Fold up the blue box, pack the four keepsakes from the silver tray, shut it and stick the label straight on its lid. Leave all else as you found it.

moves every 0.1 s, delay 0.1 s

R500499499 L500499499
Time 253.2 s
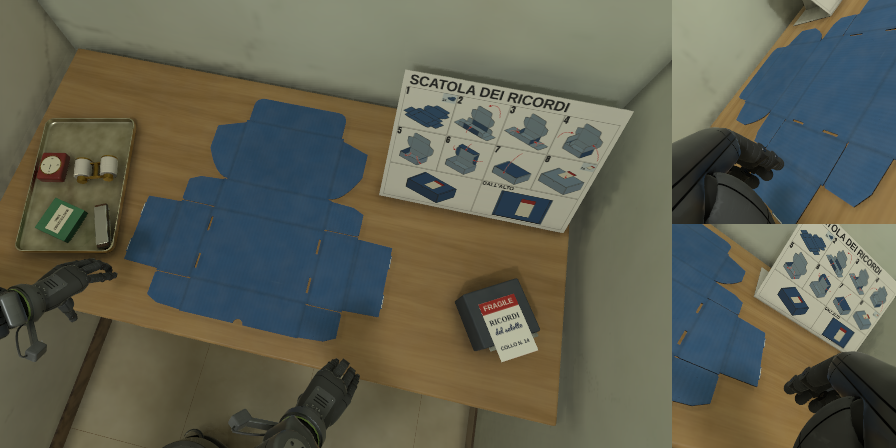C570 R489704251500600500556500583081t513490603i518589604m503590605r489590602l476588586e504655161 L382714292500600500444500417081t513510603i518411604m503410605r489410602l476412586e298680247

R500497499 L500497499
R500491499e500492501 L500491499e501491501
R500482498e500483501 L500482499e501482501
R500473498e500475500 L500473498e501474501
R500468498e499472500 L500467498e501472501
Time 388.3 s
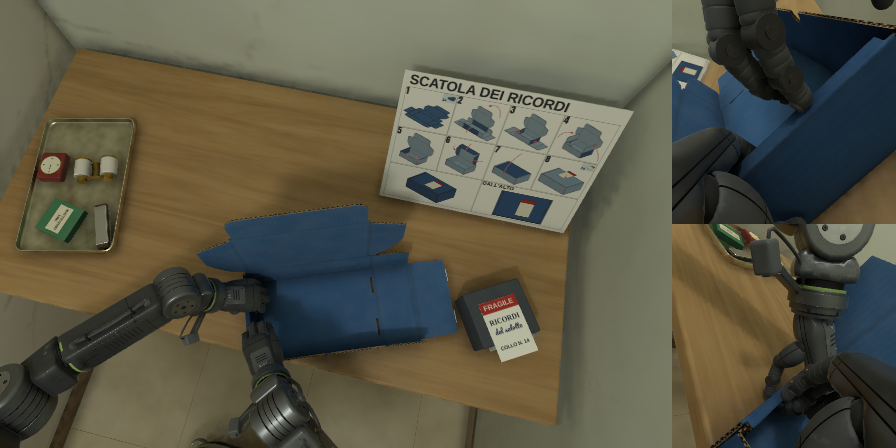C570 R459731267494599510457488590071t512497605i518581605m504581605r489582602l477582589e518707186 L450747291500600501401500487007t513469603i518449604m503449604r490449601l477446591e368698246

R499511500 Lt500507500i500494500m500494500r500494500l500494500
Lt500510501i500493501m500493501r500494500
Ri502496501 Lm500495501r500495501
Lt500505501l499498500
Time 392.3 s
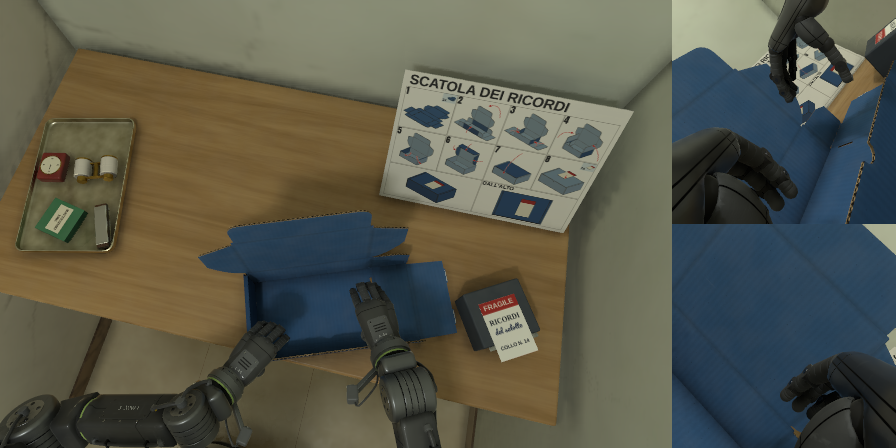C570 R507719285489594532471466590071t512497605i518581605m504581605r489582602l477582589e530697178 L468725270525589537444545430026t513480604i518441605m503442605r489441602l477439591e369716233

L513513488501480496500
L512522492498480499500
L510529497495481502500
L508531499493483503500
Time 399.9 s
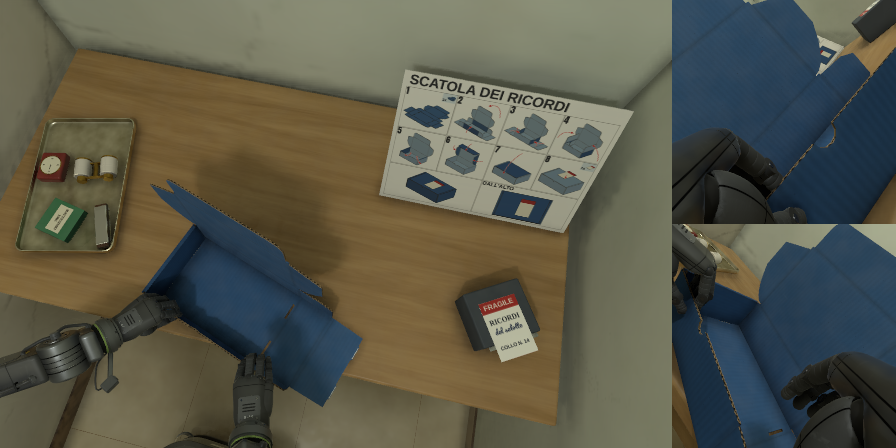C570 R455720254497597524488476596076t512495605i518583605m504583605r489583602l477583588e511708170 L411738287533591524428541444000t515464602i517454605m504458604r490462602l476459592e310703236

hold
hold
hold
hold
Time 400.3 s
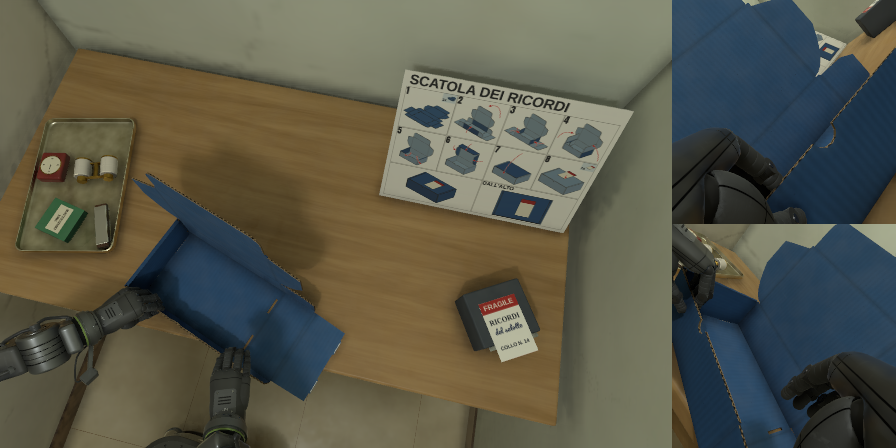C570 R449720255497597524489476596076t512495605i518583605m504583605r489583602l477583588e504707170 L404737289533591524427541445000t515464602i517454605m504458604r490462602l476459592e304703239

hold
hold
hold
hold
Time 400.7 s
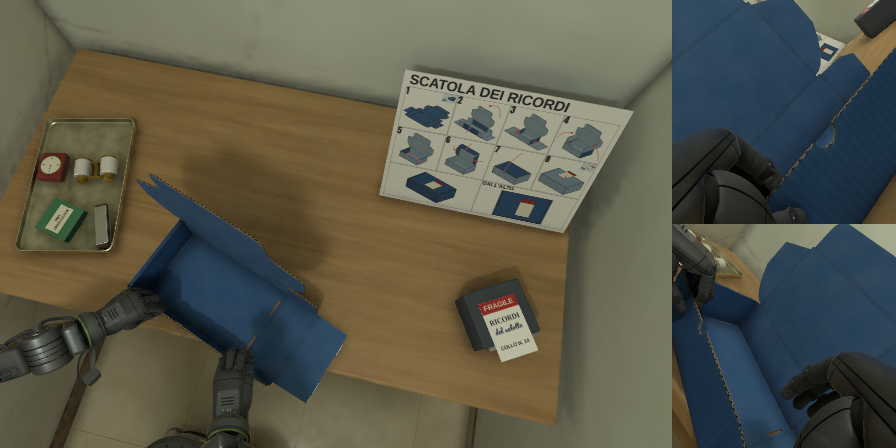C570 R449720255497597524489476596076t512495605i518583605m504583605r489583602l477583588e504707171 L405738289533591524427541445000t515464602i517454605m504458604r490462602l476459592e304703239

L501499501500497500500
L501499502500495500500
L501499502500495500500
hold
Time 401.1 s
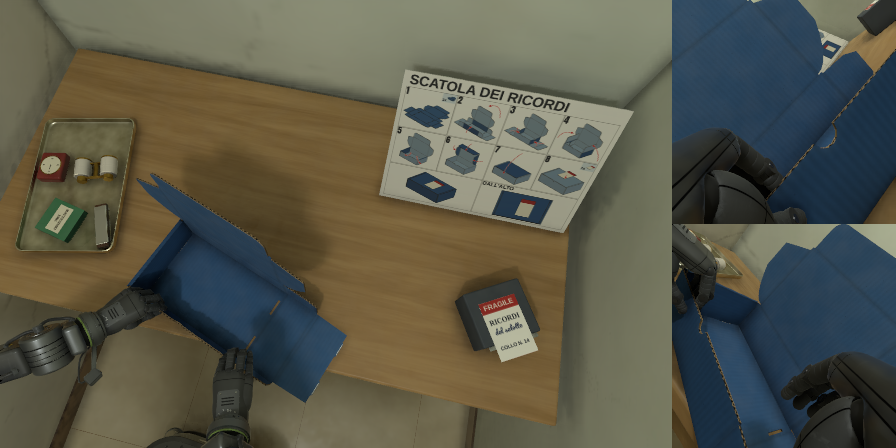C570 R449720255497597524489476596076t512495605i518583605m504583605r489583602l477583588e504707171 L405737289532591525429541443000t515464603i517454605m504458605r490461602l476459592e304704238

hold
L500500500
hold
hold
R514501498499498500500 Lt497483492i499516493m500509495
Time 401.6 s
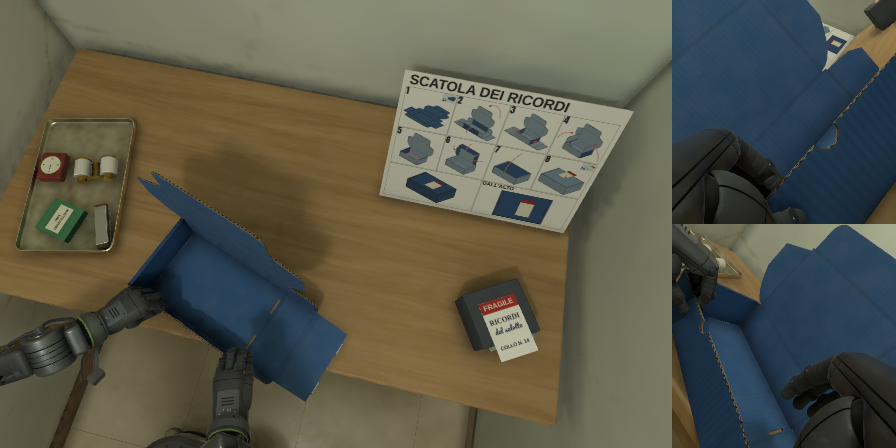C570 R449720255497597524489476596076t512495605i518583605m504583605r489583602l477583588e504707171 L405737290532591525430540441000t515464603i517454605m504458605r490461602l476459592e305705238

R529502497499496500500 Lt497494497i500506498m500503498r500501499
R541503496498495500500 Lt500501500i499500500m500499500r500499500l500499500
R544503495499495500500 L501498498i499499500r500498500l500498500
R544503495498495499500 L500487499t499501500i499498500m500498500r500498500l500497500
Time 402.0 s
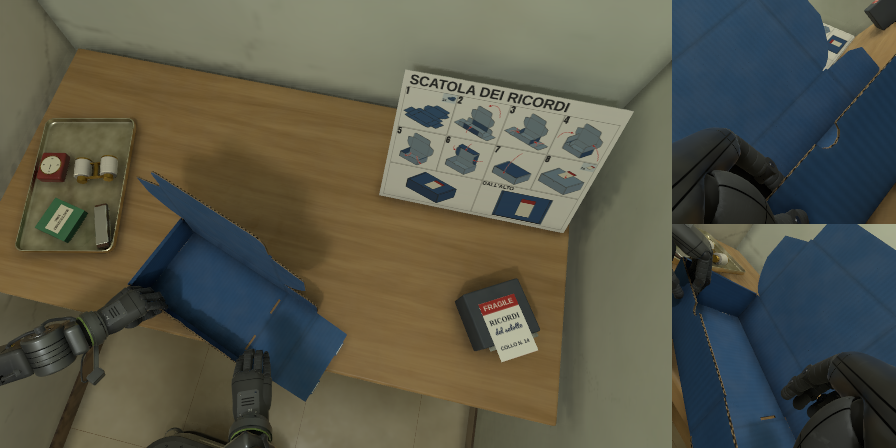C570 R459721254496597522485477596076t512495605i518583605m504583605r489583602l477583588e509702165 L405737290532591525430541441000t516466603i518453606m505456605r490460602l477458592e305705238

R541503496499495499500 L501475500t499502500i500498500m500498500r500497500l500497500
R529501497 L503466504499499502500t498506500i499495499m500492500r500493500l500494500
L508466508496498505500t497514501i500488499m499488500r500483500l500485500
L514474516492496509500i500490499m499488500r500484501l500488500
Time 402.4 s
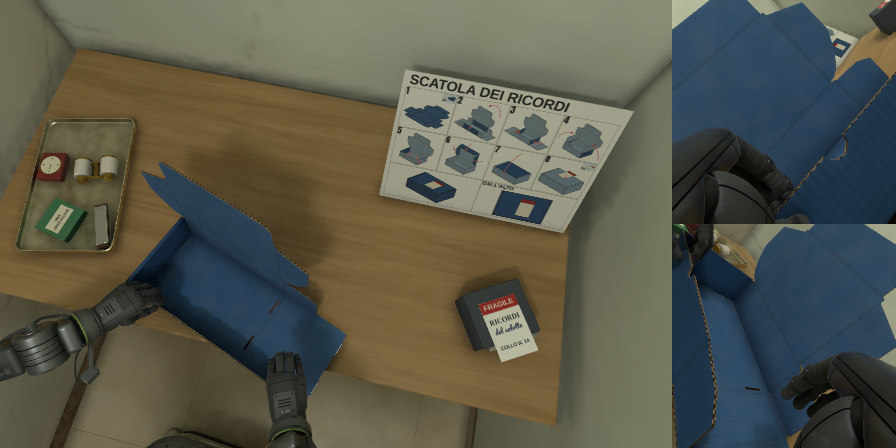C570 R471722253495598521480479596076t512495605i518583605m504583605r489583602l477583588e515692157 L406730290530592525430539441008t515470603i517449605m505451605r490455602l477453592e305702240

L519483522490495511500i500494500r500489500
L523490525489494513500t499502500l500494499
L523493524489494513500
L516495516492496510500i500501500
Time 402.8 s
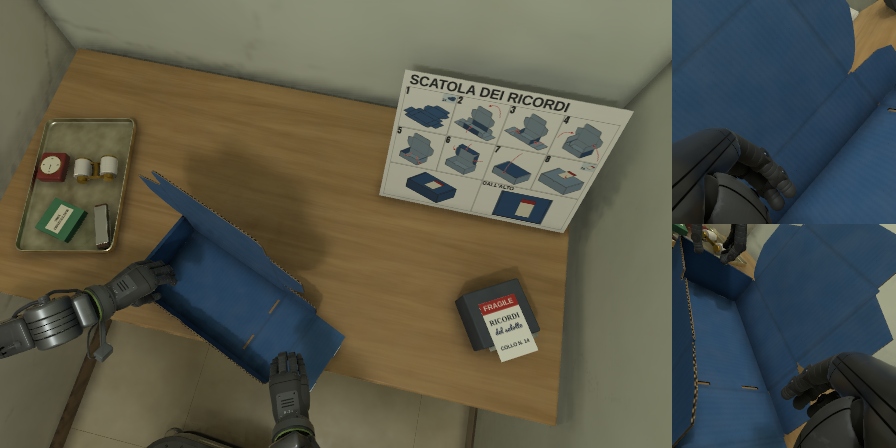C570 R472722253496598521480479596076t512495605i518583605m504583605r489583602l477583588e515691156 L412724298517597515430522433027t513480604i517440605m504441605r489441602l477441592e316697250

Ll500499500
hold
hold
hold
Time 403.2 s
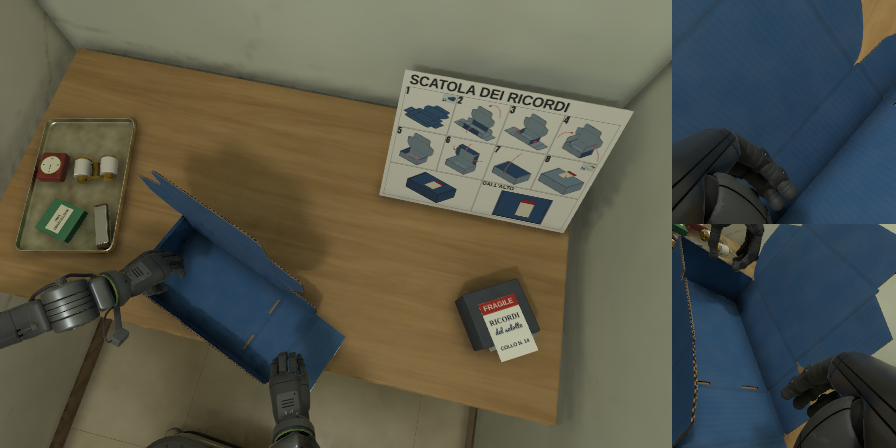C570 R472722253496598521480479596076t512495605i518583605m504583605r489583602l477583588e515691156 L415723301510599510430514430026t512480604i517441605m504441605r489441602l477439592e324695254

L499500500
hold
Re497507501
Re489522501
Re481537500
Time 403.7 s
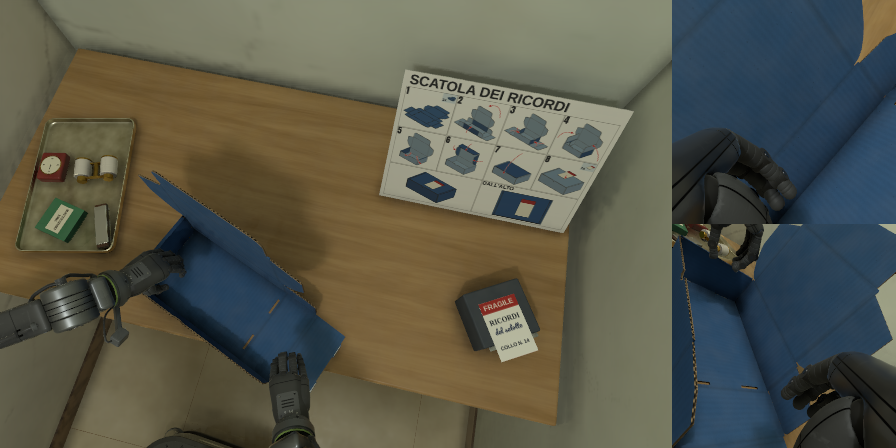C570 R472722253496598521480479596076t512495605i518583605m504583605r489583602l477583588e515691156 L415724301510599510430514430026t512480604i517441605m504441605r489441602l477439592e324695254

Re474547501
Re467551504
Re460553507
Re454552511
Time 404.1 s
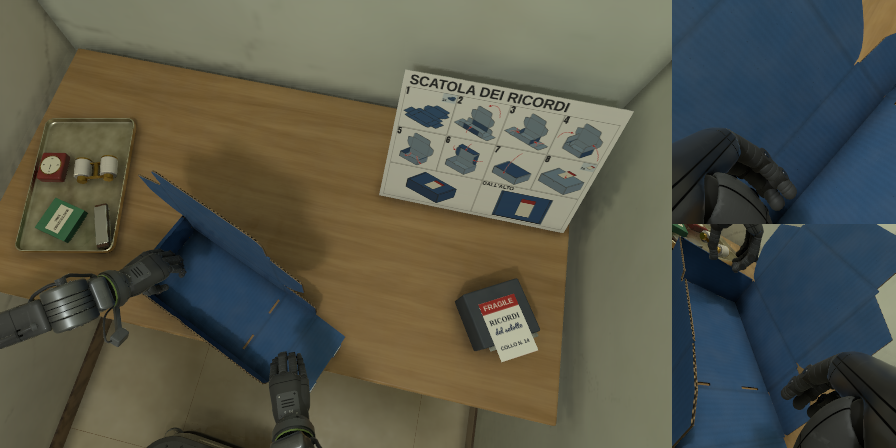C570 R472722253495598521480478595076t512495605i518583605m504583605r489583602l477583588e507705156 L415724301510599510430514430026t512480604i517441605m504441605r489441602l477439592e324695254

Re449550515
R499500499499500499500e450542517
Re464527514
hold
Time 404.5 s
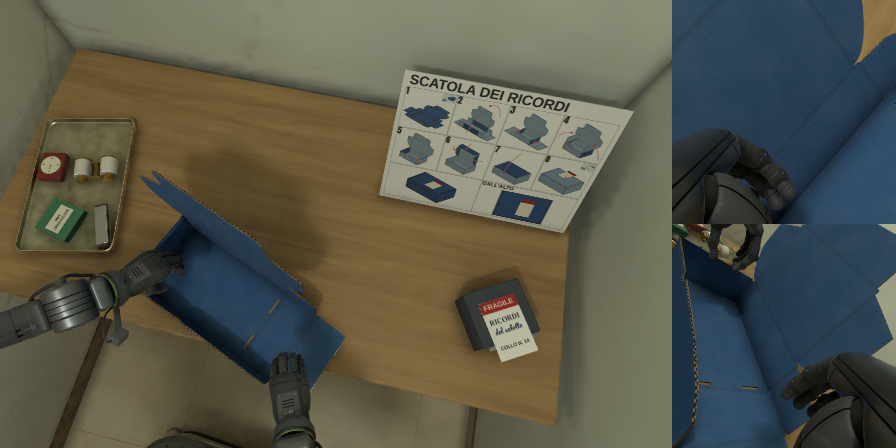C570 R472722253495598521480479596076t512495605i518583605m504583605r489583602l477583588e491723159 L415723301510599510430514430026t512480604i517441605m504441605r489441602l477439592e324695254

hold
hold
hold
R513503514499493500500e522484508 L506512506498500502500t500507500i501493500m500493500r500493500l500494500
R526507529498486499500e540467516 L512526513497501504500t500513500i501488500m500488500r500489500l500488500
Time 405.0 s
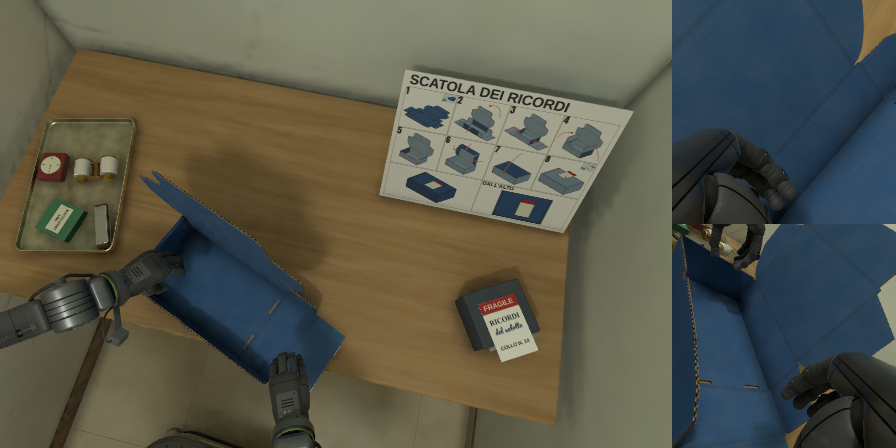C570 R472723253496598520479479596076t512495605i518583605m504583605r489583602l477583588e486726161 L415724301510599510430514430026t512480604i517441605m504441605r489441602l477439592e324695254

R539510541498481499500e547456526 L517537518495502505500t500517500i500483500m500484500r500484500l501486500
R543511544498481499500e537457533 L519539519495502505500t500517500i500484500m500484500r500485500l501487498
R544510543498481499500e523463541 L516536516496501504500r500489500
R541510542498481499500e512468548 L512533513497501504500t500506500l499495498
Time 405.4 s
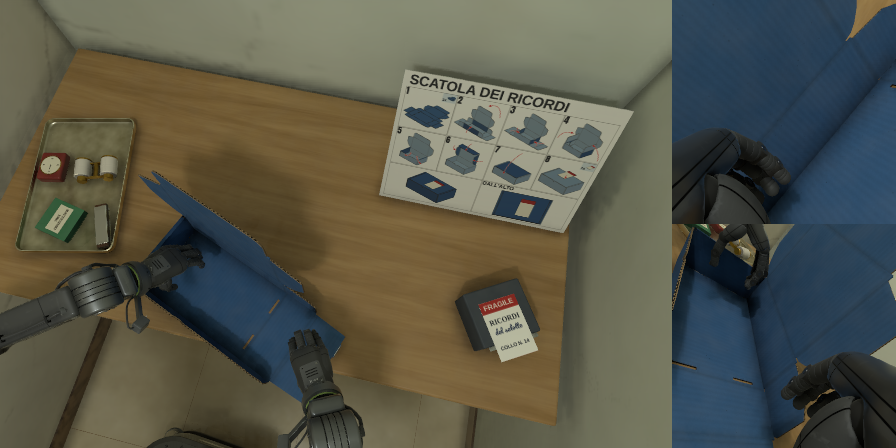C570 R482726265493599516461483591076t512495605i518583605m504583605r489583602l477583588e499713169 L420734306505600504428506431059t512496604i518424605m504425605r489425603l477423591e333696255

R533513540499483499500e502474550 L507528508l499497499
R523518538499486499500e493480549 L504524505
R508522531500491499500 L501520502
R496525525 L500518500r500499500
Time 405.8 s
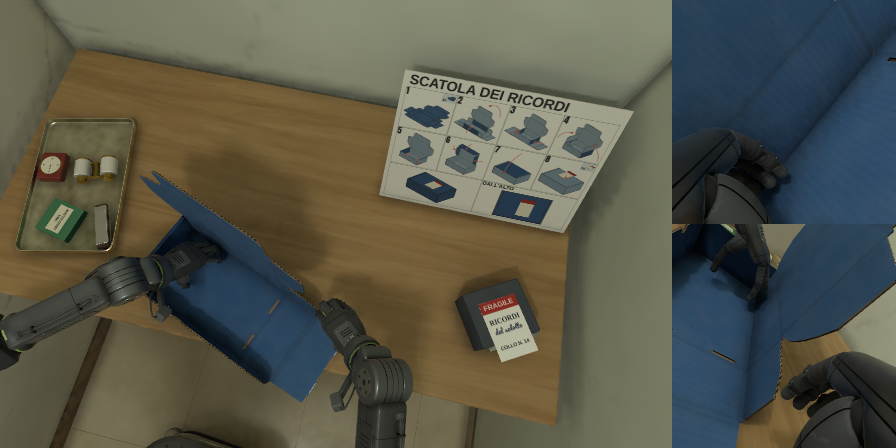C570 R494731279491599511443485581076t512495605i518583605m504583605r489583602l477583588e501704185 L423745310501600501427502431070t512502604i518419605m504419605r489419602l477419589e341698255

R488526520 L499512499
R486525516 L499506498
R489518511
R494509506500500499500 Lt501500501
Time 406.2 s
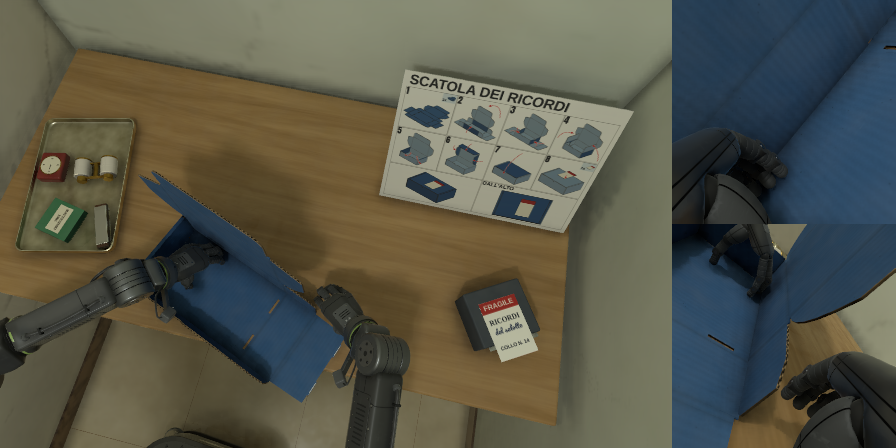C570 R492740287491599511440486579076t512495605i518583605m504583605r489583602l477583588e496704194 L424748310501600502428502431070t511502604i518419605m503419605r489419602l477418589e343699254

Lt502500501
hold
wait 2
Lt502499500m500499501
R495500494500501500500
